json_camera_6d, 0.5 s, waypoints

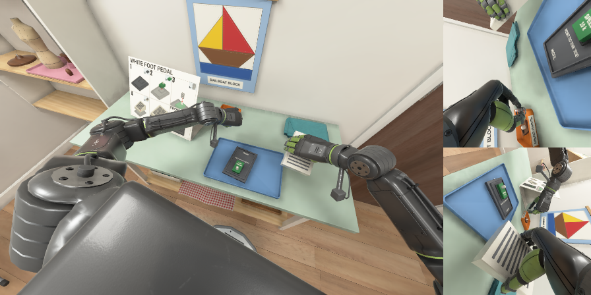R 302 20 562, 28 5 96, -89 -36 28, 96, tips 15 -10 123, 20 102 125, 4 99 126, -13 99 123, -27 92 108. L 45 -111 698, -5 -3 100, -100 7 -5, 6, tips 15 -31 124, 16 -58 125, 6 -45 65, -10 -42 58, -22 -41 52. Base. Head 28 54. Camera 590, 0 -59 -81
{"right": {"position": [0.302, 0.020, 0.562], "rotation": [-0.360, 0.931, 0.057, -0.890, -0.361, 0.278], "gripper": 0.096, "thumb": [0.015, -0.010, 0.123], "index": [0.020, 0.102, 0.125], "middle": [0.004, 0.099, 0.126], "ring": [-0.013, 0.099, 0.123], "little": [-0.027, 0.092, 0.108]}, "left": {"position": [0.045, -0.111, 0.698], "rotation": [0.072, 0.997, 0.033, -0.996, 0.074, -0.045], "gripper": 0.006, "thumb": [0.015, -0.031, 0.124], "index": [0.016, -0.058, 0.125], "middle": [0.006, -0.045, 0.065], "ring": [-0.010, -0.042, 0.058], "little": [-0.022, -0.041, 0.052]}, "base": [0.000, 0.000, 0.000], "head": [0.482, 0.943]}

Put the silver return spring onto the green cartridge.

{"right": {"position": [0.302, 0.020, 0.561], "rotation": [-0.360, 0.931, 0.058, -0.890, -0.361, 0.277], "gripper": 0.081, "thumb": [0.013, 0.030, 0.126], "index": [0.021, 0.086, 0.128], "middle": [0.005, 0.077, 0.125], "ring": [-0.012, 0.089, 0.124], "little": [-0.027, 0.094, 0.107]}, "left": {"position": [0.054, -0.015, 0.628], "rotation": [-0.204, 0.978, 0.044, -0.967, -0.209, 0.143], "gripper": 0.000, "thumb": [0.017, -0.041, 0.121], "index": [0.018, -0.048, 0.122], "middle": [0.006, -0.045, 0.063], "ring": [-0.010, -0.042, 0.057], "little": [-0.022, -0.042, 0.051]}, "base": [0.000, 0.000, 0.000], "head": [0.466, 0.937]}
